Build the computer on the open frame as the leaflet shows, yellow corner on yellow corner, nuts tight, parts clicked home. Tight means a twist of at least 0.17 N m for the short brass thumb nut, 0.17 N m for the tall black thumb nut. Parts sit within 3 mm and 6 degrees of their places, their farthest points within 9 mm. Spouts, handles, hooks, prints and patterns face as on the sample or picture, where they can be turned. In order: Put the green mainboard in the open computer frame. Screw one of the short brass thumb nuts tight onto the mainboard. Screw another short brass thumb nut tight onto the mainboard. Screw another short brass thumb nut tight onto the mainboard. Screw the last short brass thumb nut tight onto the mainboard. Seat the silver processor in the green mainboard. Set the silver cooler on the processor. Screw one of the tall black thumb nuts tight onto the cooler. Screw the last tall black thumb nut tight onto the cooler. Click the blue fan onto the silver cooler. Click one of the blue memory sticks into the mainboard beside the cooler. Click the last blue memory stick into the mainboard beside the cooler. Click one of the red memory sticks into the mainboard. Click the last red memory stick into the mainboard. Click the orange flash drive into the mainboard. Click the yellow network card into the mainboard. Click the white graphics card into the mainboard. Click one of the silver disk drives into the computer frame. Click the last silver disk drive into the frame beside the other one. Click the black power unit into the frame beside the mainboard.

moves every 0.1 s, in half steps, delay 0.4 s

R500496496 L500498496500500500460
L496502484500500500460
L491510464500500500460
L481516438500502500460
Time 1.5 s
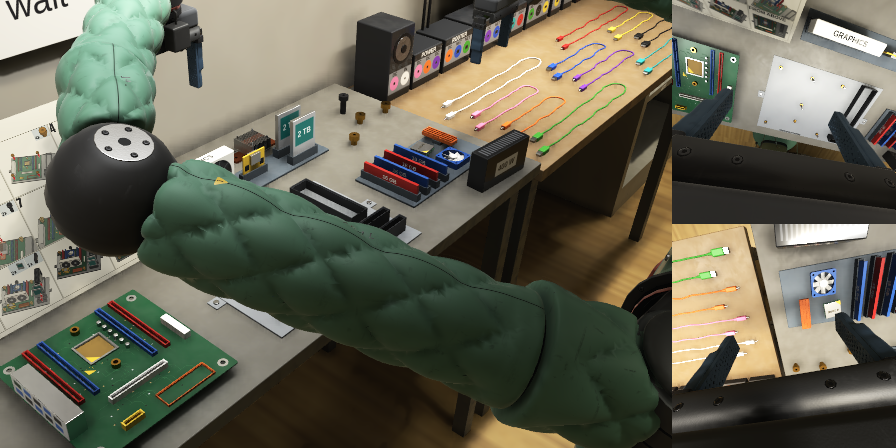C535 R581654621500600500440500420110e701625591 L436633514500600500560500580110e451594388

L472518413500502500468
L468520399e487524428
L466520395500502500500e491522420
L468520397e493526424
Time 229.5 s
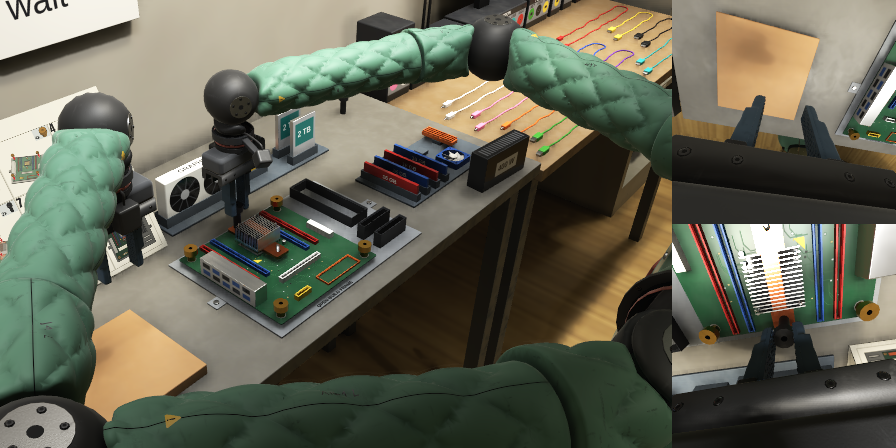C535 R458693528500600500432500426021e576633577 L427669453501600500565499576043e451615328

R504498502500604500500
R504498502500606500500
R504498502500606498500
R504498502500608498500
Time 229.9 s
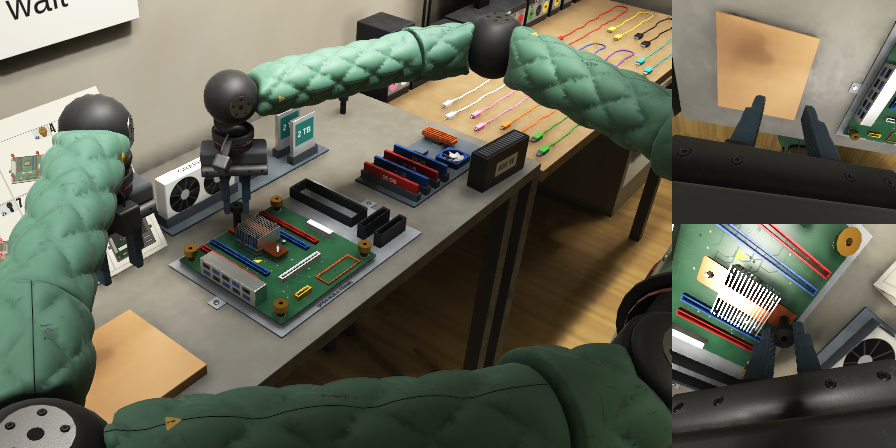C535 R458693528500600499400500497021e576632577 L427669453501600500565500576043e451615328

R506498502500606500500
R506498502500606498500
R506498502500606498500
R506498500500606498500
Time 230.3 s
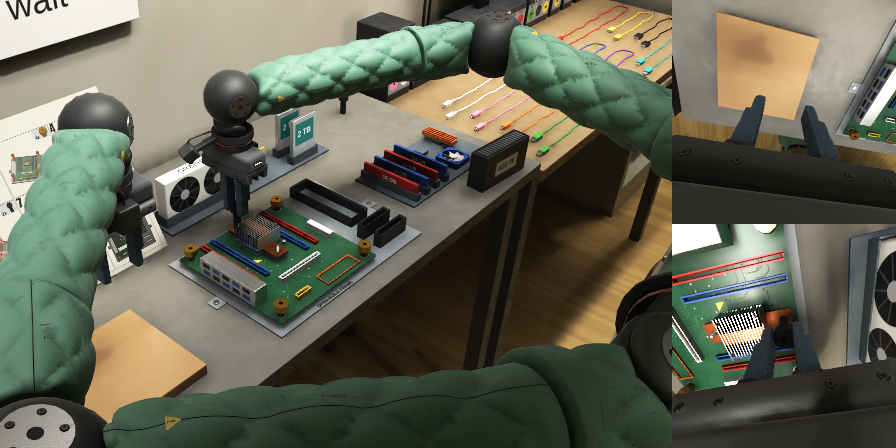C535 R458693528500600500429500570021e576631577 L427669453501600500565500576043e451615328

R506498500500606498500
R506498500500604498500e484500490
R506498500500606498500
R506498500500608498500
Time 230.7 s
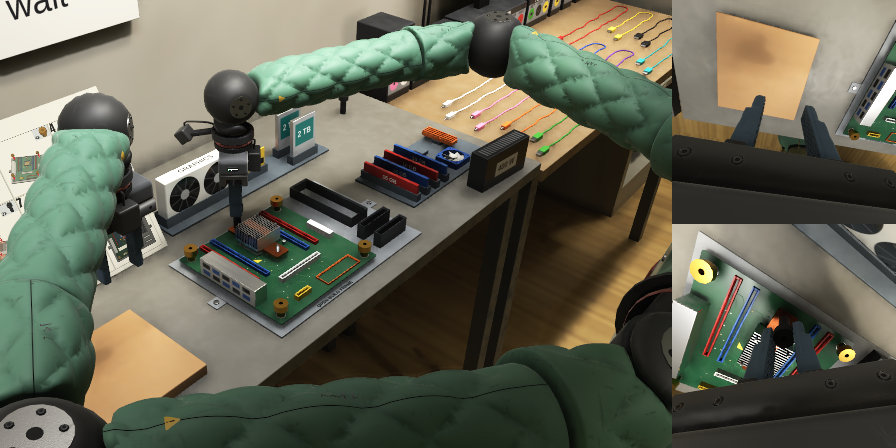C535 R458693529500600500503500600021e576631577 L427669453501600500565499576043e451615328

R506498500498608498500
R506498500498606498500
R506498500500608500500
R504498500500606500500
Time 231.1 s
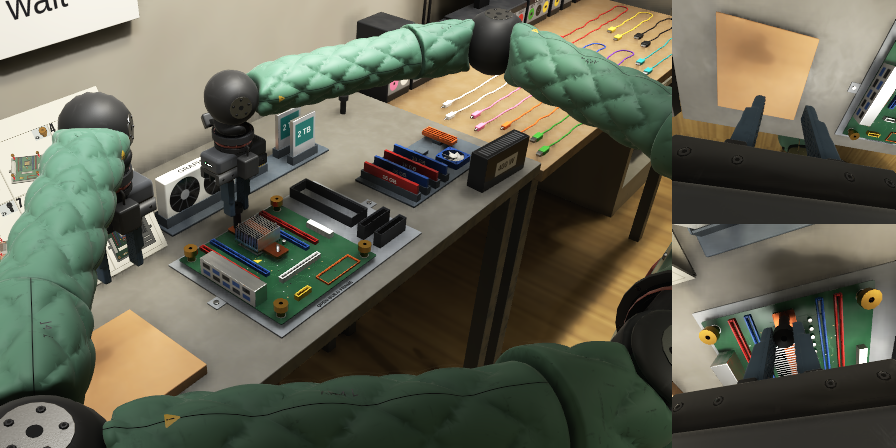C535 R458693529500600500566500575021e576630577 L427669453500600500565499576043e451615328

R504498500500604500500e488500492
R504498500500600500500
R504498500500586500500
R504498500500566500500
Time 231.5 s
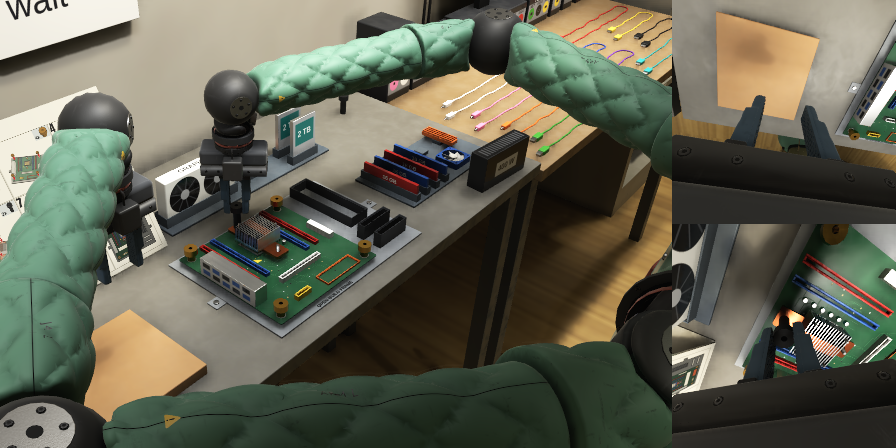C535 R458694529500600500600500493021e576630577 L427669453501600500565499576043e451615328

R504498500500536500500
hold
hold
R504498500500470500510
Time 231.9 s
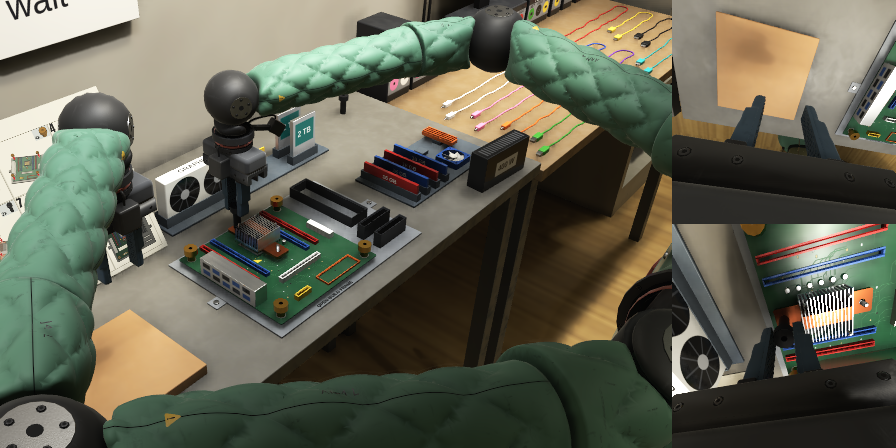C535 R458694529500600500572500430021e576629577 L427669453501600500565499576043e451615328

R504498500500438500500
R504498500500414500500
R502496500500400500500
R502496500500394500500
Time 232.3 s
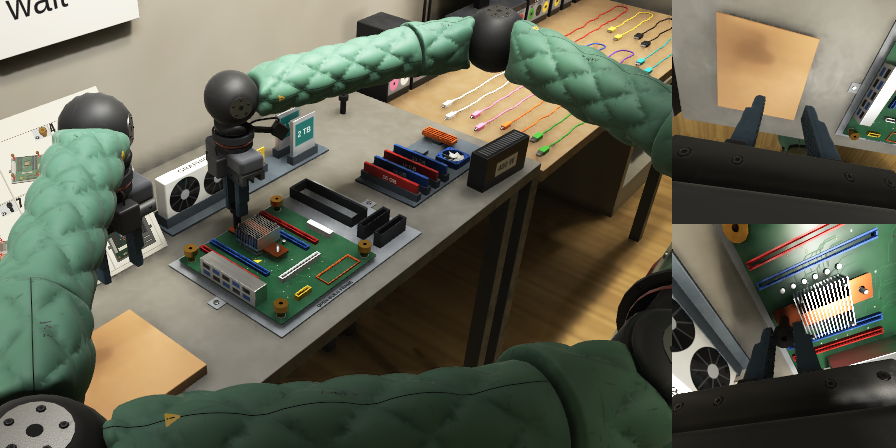C535 R458694529500600500566500425021e576629577 L427669453501600500565499576043e451615328

R502496498500396500500e488506492
R504498500500396500500
R504496500500394500500
R502496500498394500500
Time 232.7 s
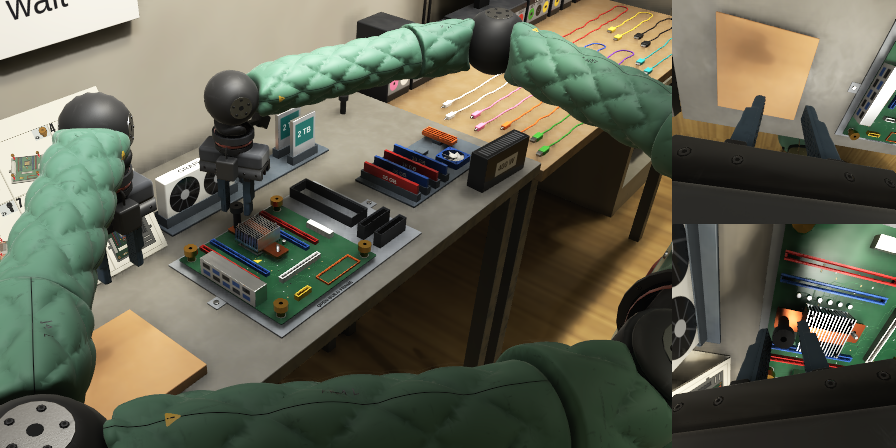C535 R458694529500600500599500483031e576630577 L427669453501600500565500576043e451615328

R502496500498396500500
R504498500500396502500
R504498500500394502500
R502498500500394500500
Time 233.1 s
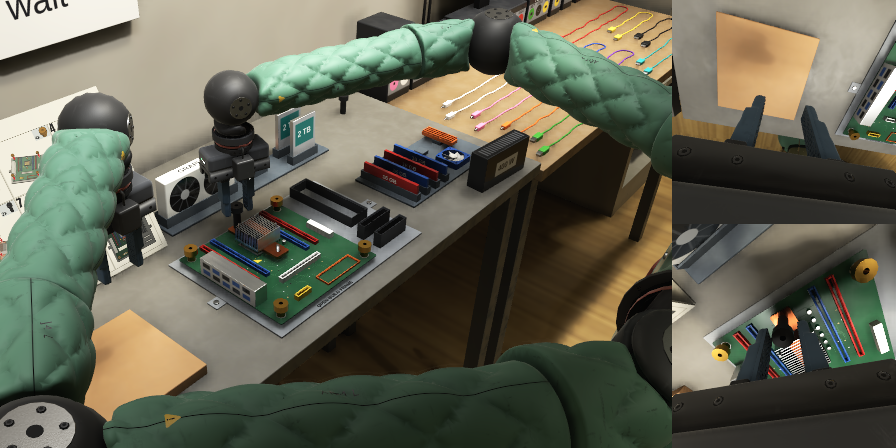C535 R458693529500600500580500560031e576630577 L427669453501600500565499576043e451615328

R502496500500394500500e488508492
R502496500500394500500
R504496500500394502500
R504498500500394502500
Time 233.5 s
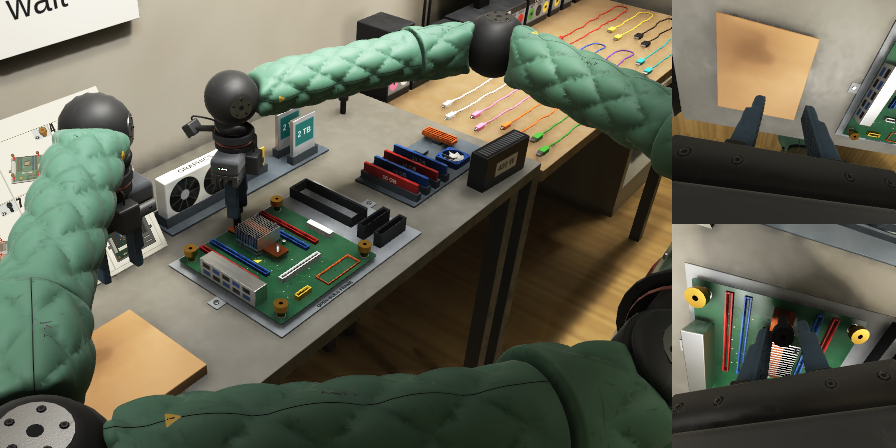C535 R458694529500600500513500599031e576631577 L427669453501600500565500576043e451615328

R502496502500394500500
R502496500500394500500e488506492
R502498500500394500500
R504496500500394500500
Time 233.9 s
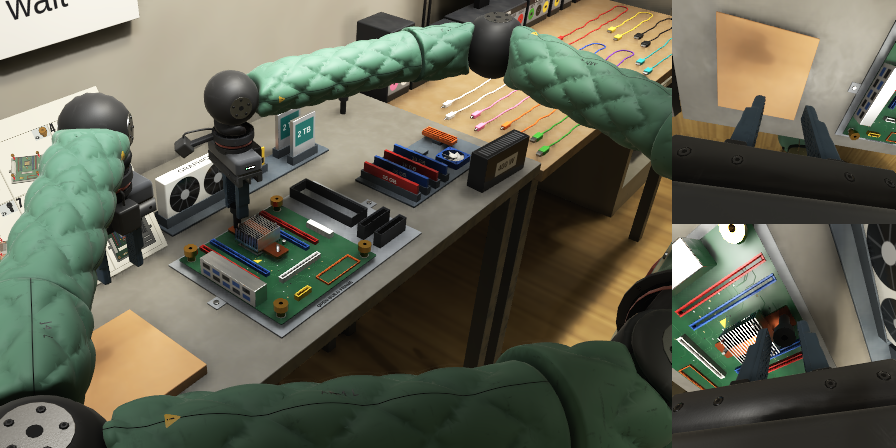C535 R458694529500600500437500578031e576632577 L427669453501600500565499576043e451615328

R504496498500394500500
R502496500500394500500
R502498500500392500500
R504498500500396500500
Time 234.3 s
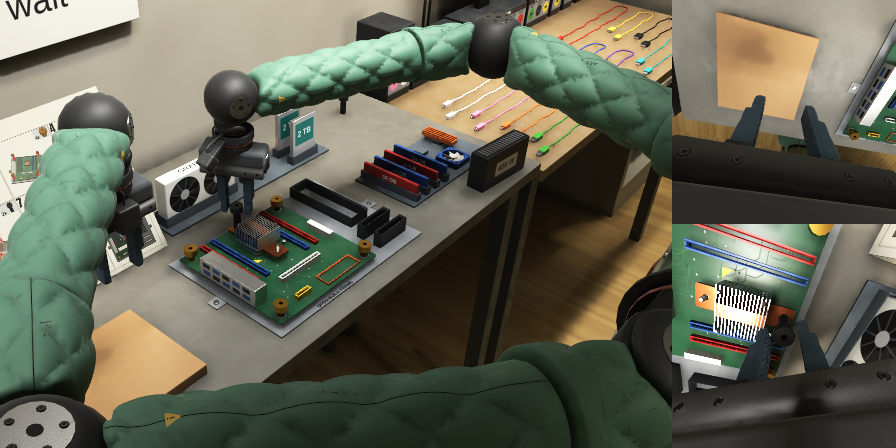C535 R458694529500600500400500508031e576632577 L427669453501600500565499576043e451615328

R504498502500396500500e488502492
R504496502500394500500
R502494500500396500500
R502496498500404500500
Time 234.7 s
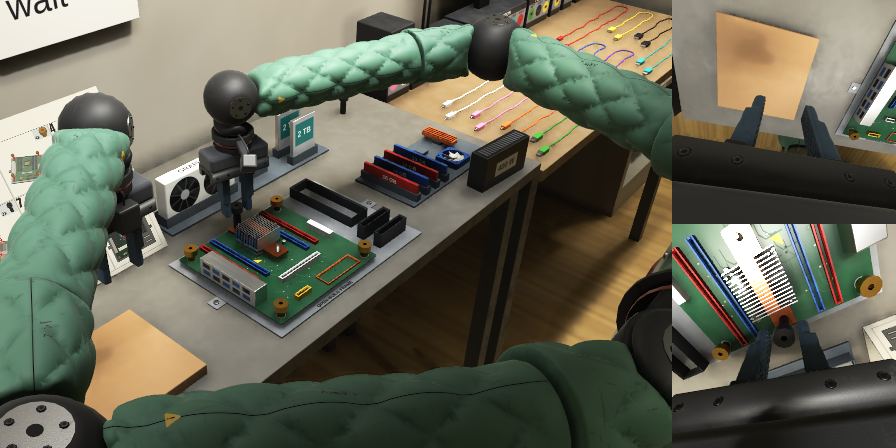C535 R458694528500600500425500434031e576633577 L427669453501600500565499576043e451615328

R504498500500418500469
R504498500500464500500
R502498500500524500500
R502498500500570500500
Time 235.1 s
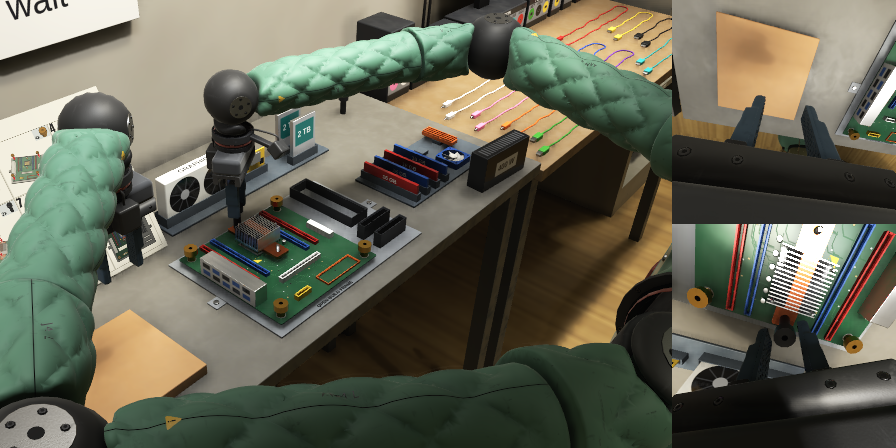C535 R458693529500600500495500400031e576632577 L427669453500600500565500576043e451615328

R502498500500594500500
R502498500500602500500
R502498502500604500500e492500494
R502498502500604500500
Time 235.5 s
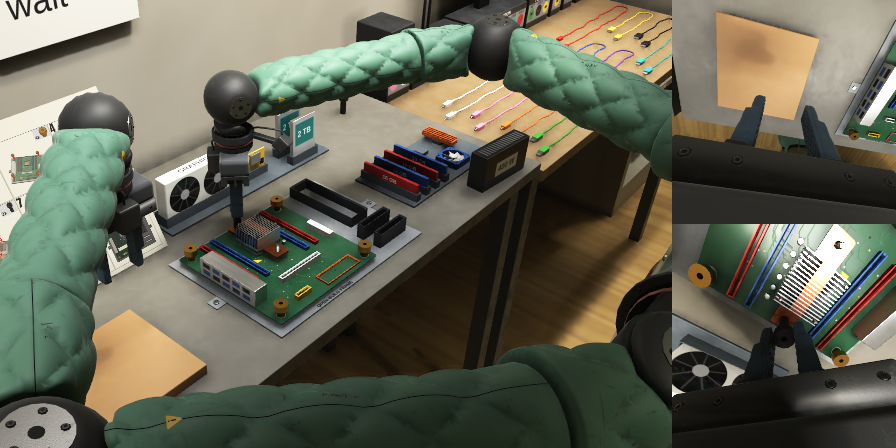C535 R458694529500600500504500400022e576633577 L427669453500600500565500576043e451615328

R502498502500606500500
R502498502500608500500
R504498502500608500500
R504498502500602500500
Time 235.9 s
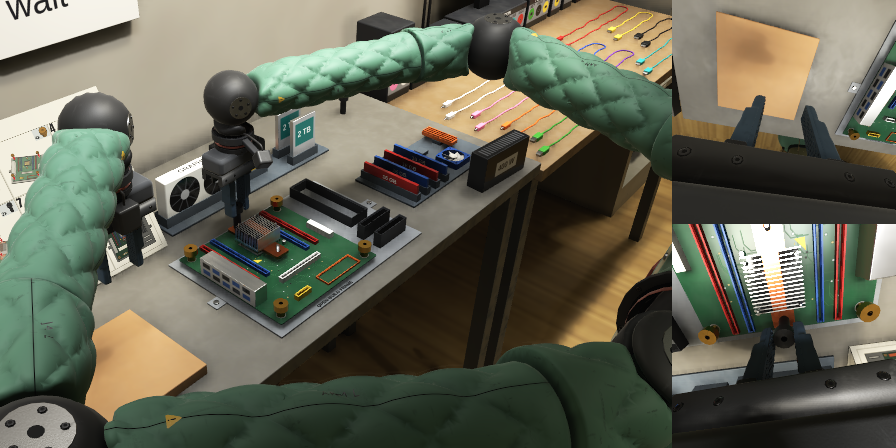C535 R458694528500600500433500426022e576632577 L427669453501600500565499576043e451615328

R504498502500582500500
R504498502500554500500
R504498502500540500500
R504498502500536500500
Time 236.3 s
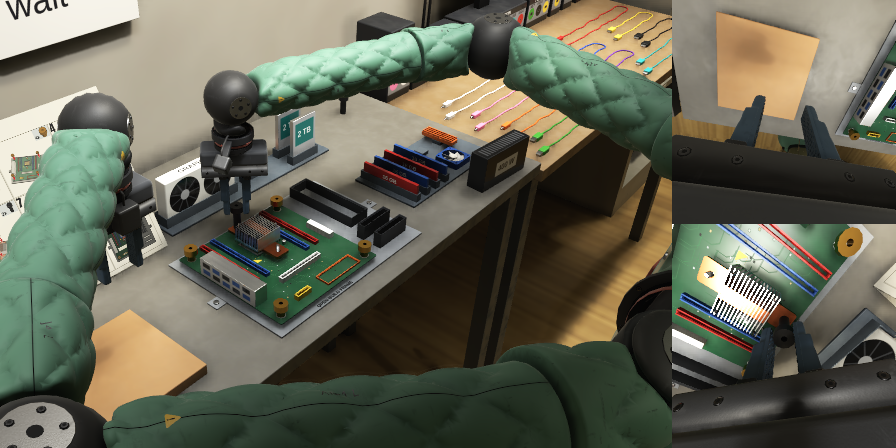C535 R458694528500600500400500498022e576632577 L427669453501600500565499576043e451615328

R504498502500534498500
R506498502500536498500
R506498502500546498500
R506498502500574498500e488502492
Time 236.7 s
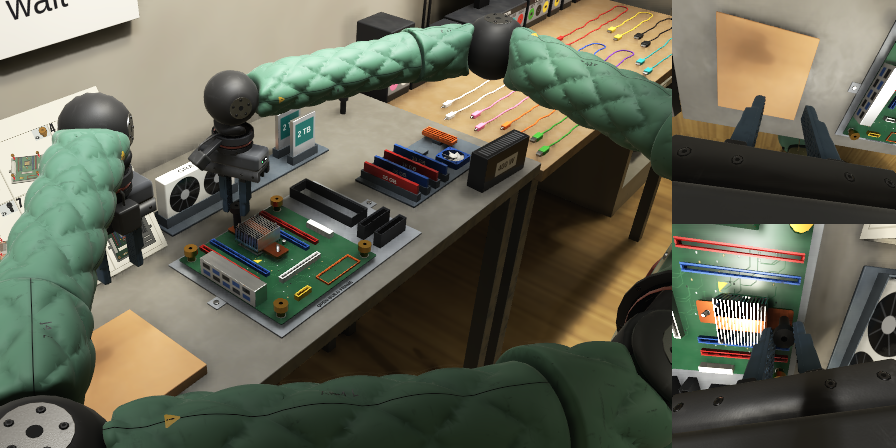C535 R458694528500600500408500539022e576632577 L427669453501600500565499576043e451615328

R506498502500598498500
R506498502500606498500
R506498502500606498500
R506498502500606498500
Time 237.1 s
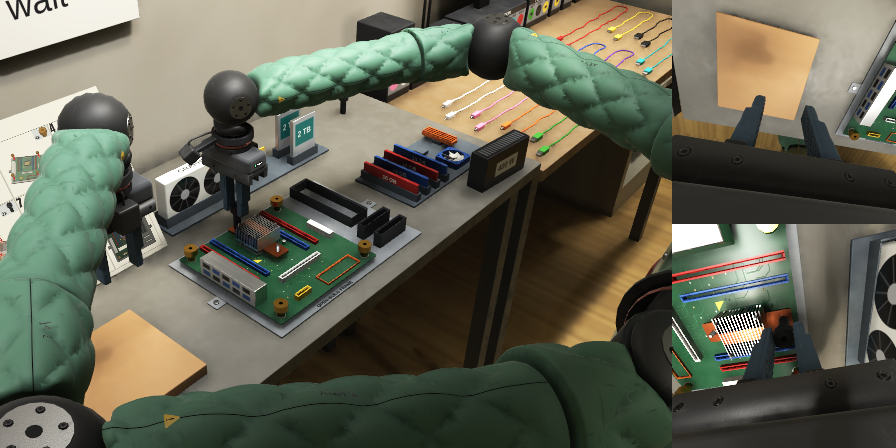C535 R458694528500600500426500567022e576632577 L427669453501600500565499576043e451615328

R506498500500606498500e484502490
R506498500498608498500 Le496506512
R506498500498606498500
R506498500500606498500e488506492
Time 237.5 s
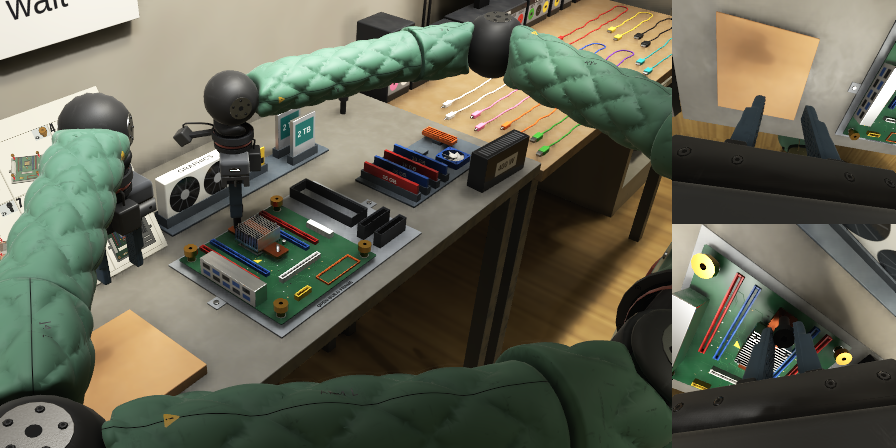C535 R458694529499600500495500600022e576631577 L427669453501600500565499576043e451614328

R506498500500608500500 Le494508516
R506498500500604500500e488500492
R506498500500604500500
R506498498500606500500
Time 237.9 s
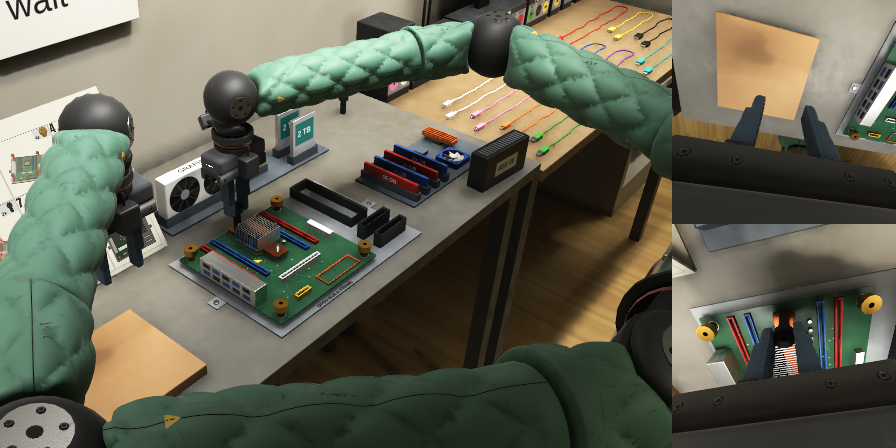C535 R458694529500600500570500572022e576631577 L427669453501600500565500576043e451615328

R504498498498606500500
R504498498498606500500
R504498500500592500500
R504498500500576500500
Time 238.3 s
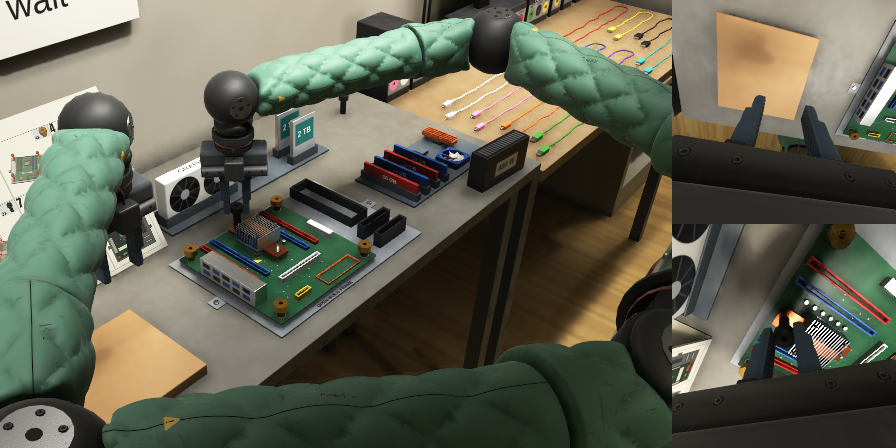C535 R458694529500600500600500500022e576629577 L427669453500600500565499576043e451615328

R504498500500546500500
hold
hold
R504498500500470500510
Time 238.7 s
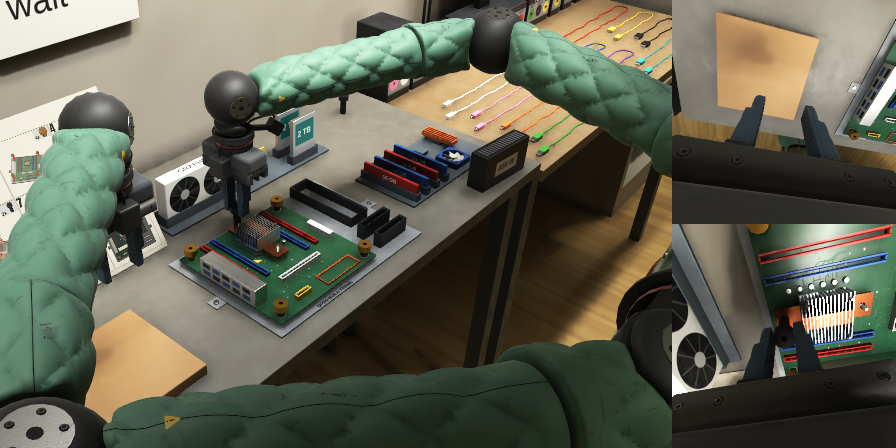C535 R458694529500600500574500433022e576629577 L427669453500600500565500576043e451615328

R504498500500438500509
R504498500500416500500e488504492
R504498500500400500500
R502494500500396500500
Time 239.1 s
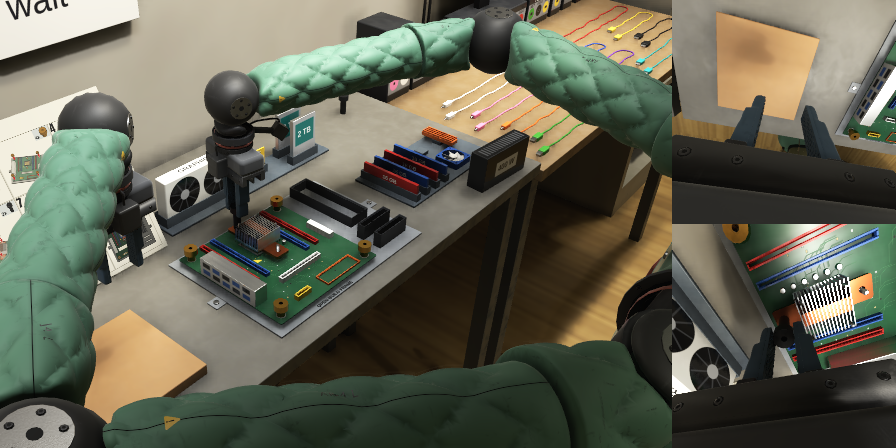C535 R458694529500600500567500426022e576629577 L427669453501600500565499576043e451615328

R502496500500394500500
R502498500500394500500
R502498500500392500500
R502496500500396500500
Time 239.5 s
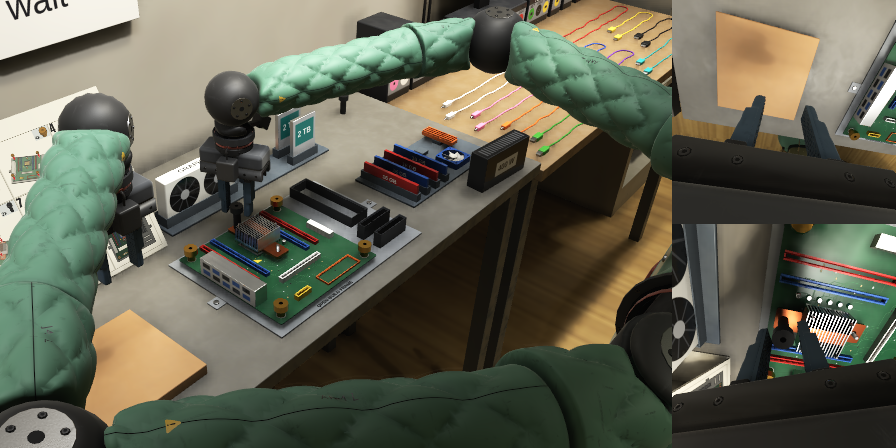C535 R458694529500600500599500483031e576629577 L427669453501600500565499576043e451616328

R504496500500392502500
R504498500498394502500e490506494
R504498500500394500500
R502496500500394500500
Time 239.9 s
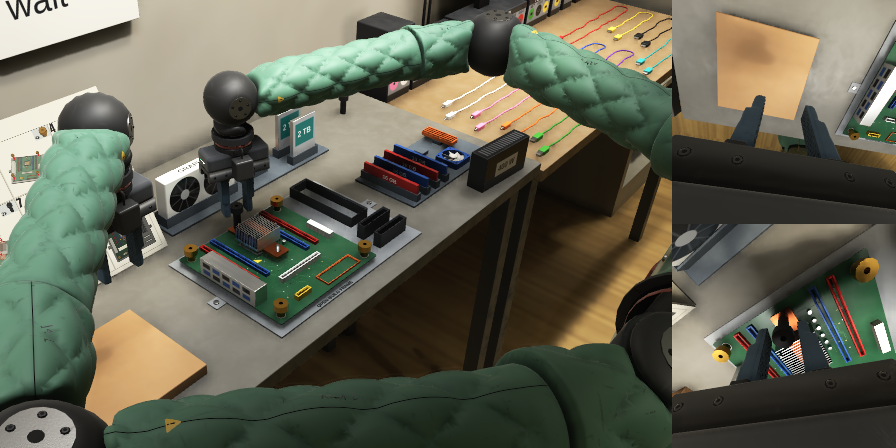C535 R458694529501600500586500551031e576631577 L427669453501600500565500576043e451616328

R502496500500392500500
R502498500500392500500
R504498500500396500500
R504498500500396500500
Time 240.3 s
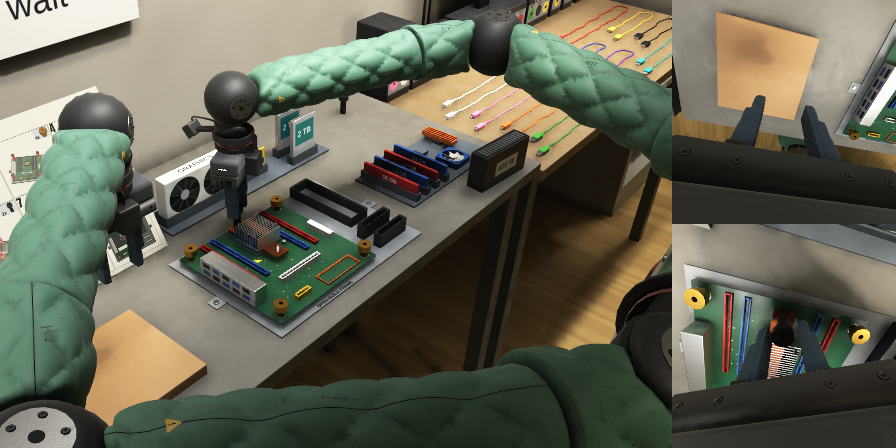C535 R458694529500600500513500599031e576630577 L427669453500600500565500576043e451616328

R504496500498392502500
R502496500498394500500e488506494
R502496500500396500500
R502496498500394502500
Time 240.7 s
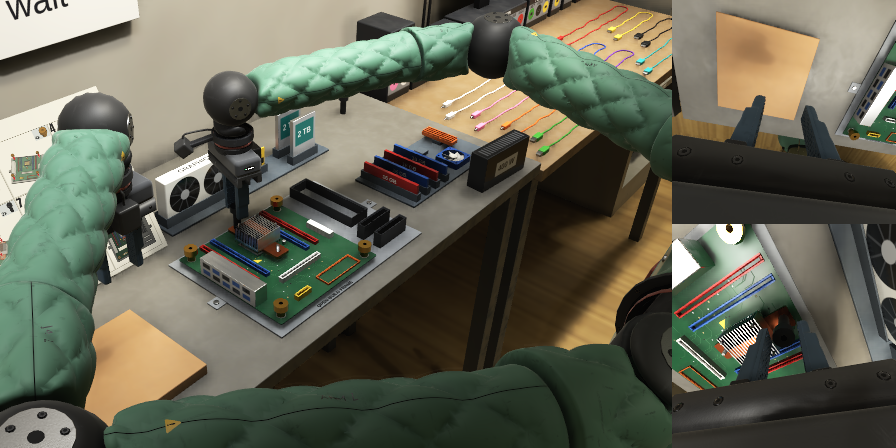C535 R458694529501600500438500578031e576632577 L427669453501600500565499576043e451616328

R504502500500394500500
R502496502500396500500
R502496500500396500500
R504496500500396500500
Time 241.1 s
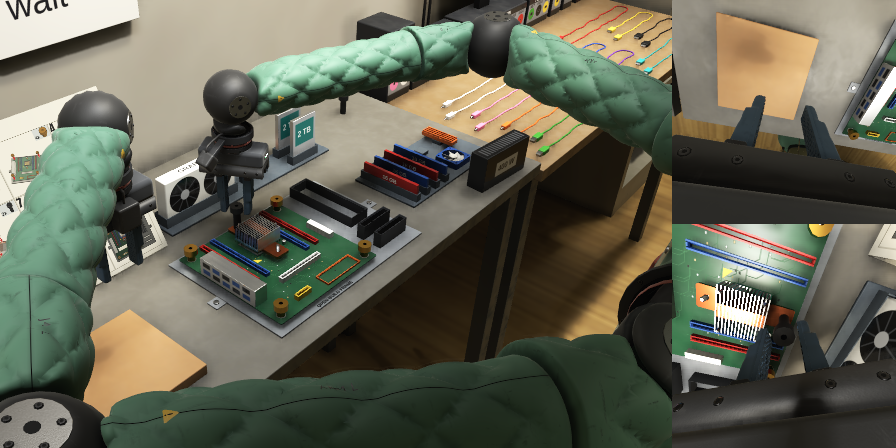C535 R458694528500600500400500508031e576631577 L427669453500600500565499576043e451614328

R504496500500394500500
R504498500500394500500
R504498500500394500500
R504498500500404500500
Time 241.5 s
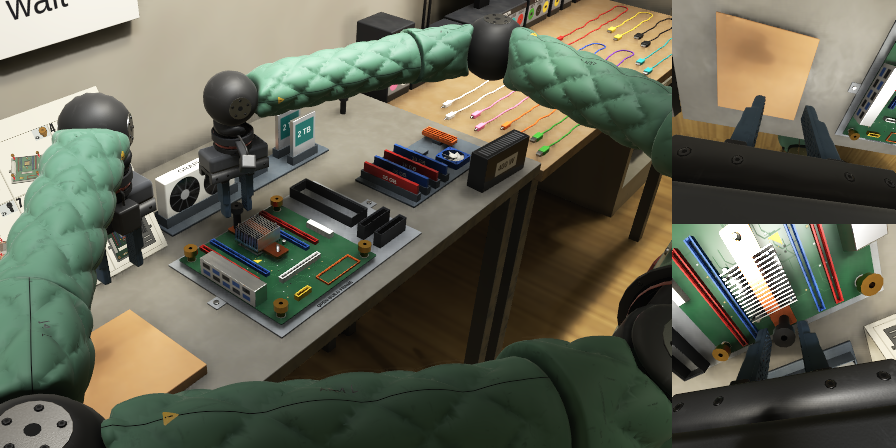C535 R458694529500600500419500442031e576632577 L427669453501600500565499576043e451614328

R502496500500420500469
R502496500500464500500
R502496500500524500500
R504498500500570502500e488504494
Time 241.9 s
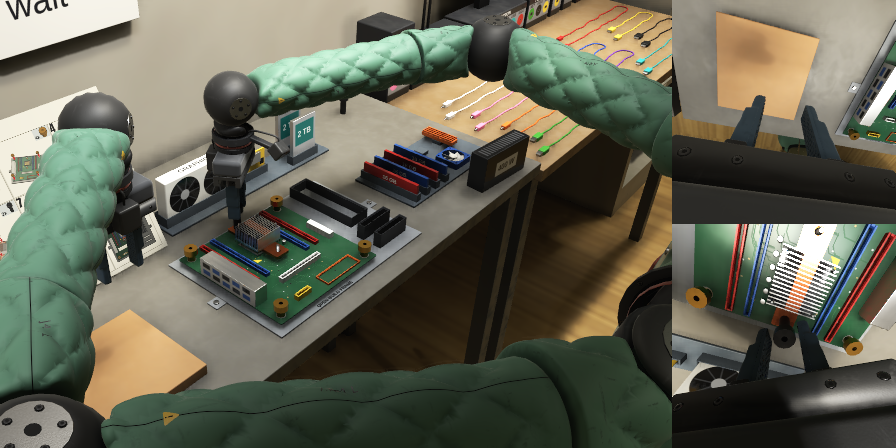C535 R458694529500600500495500400031e576633577 L427669453501600500565499576043e451614328

R504498500500594502500
R504498500500602500500
R504498500500608500500
R504498500500606500500e488504492 Le496504516
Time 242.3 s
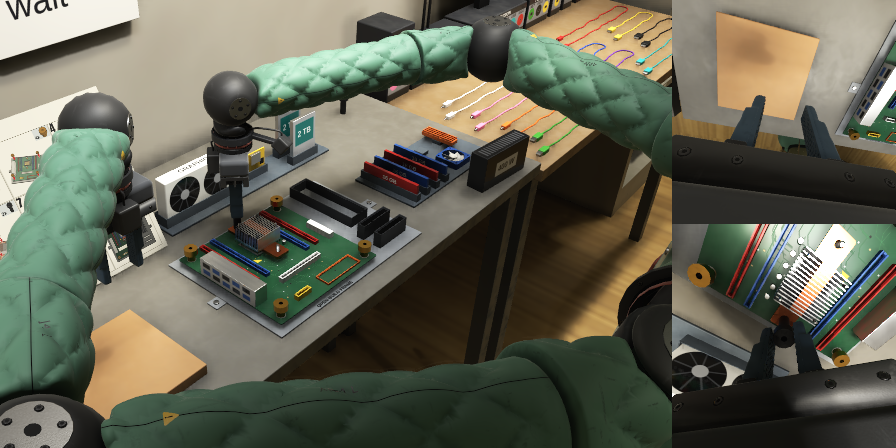C535 R458694529500600500503500400022e576633577 L427669453501600500565499576043e451614328

R504498502500606500500
R504498502500604500500
R504498502500606500500
R504498502500606500500
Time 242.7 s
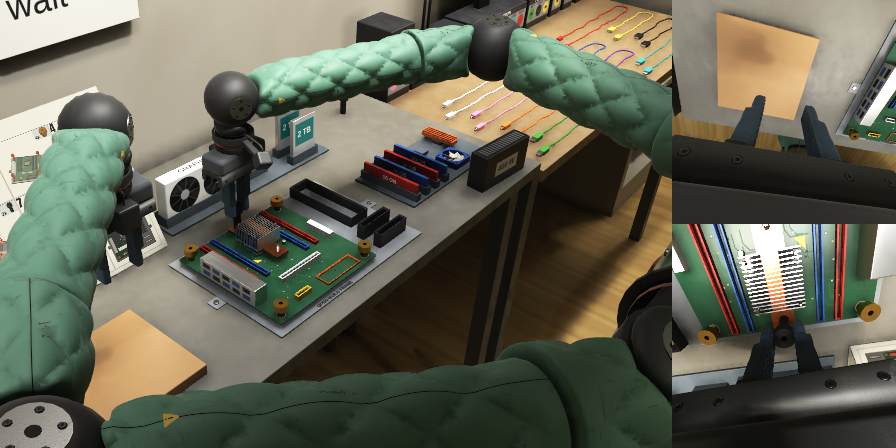C535 R458694528500600500432500427022e576633577 L427669453501600500565499576043e451615328

R504498502500606500500e488504492
R504498502500608500500
R504498502500608500500
R504498502500604500500
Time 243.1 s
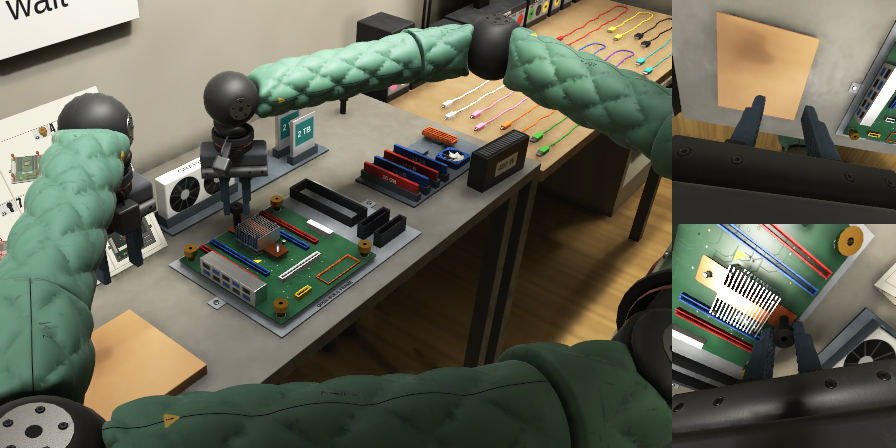C535 R458694528500600500400500498022e576632577 L427669453501600500565499576043e451615328

R506498502500608500500
R506498502500608500500e486504492
R506498500500606500500 Le496504512
R506498500500606500500e488502492
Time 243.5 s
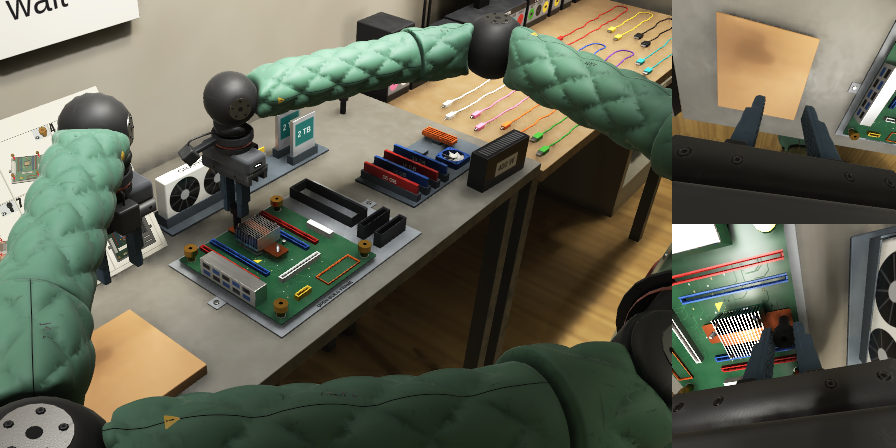C535 R458694528500600500429500571022e576632577 L427669453501600500565499576043e451615328

R506498500500606500500
R506498500500606500500
R506498500500606500500
R506498500500604500500
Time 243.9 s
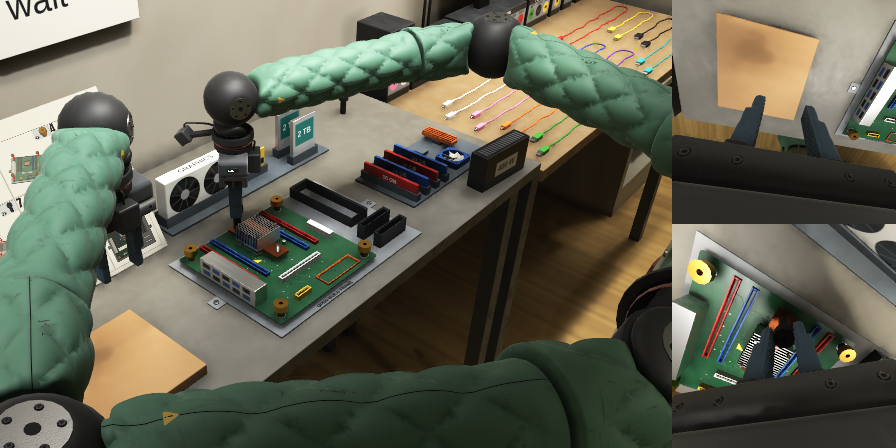C535 R458694529500600500493500600022e576632577 L427669453500600500565499576043e451614328

R506498500500606500500
R506498500500608500500e488502492
R504498500500606500500
R504498500500604500500
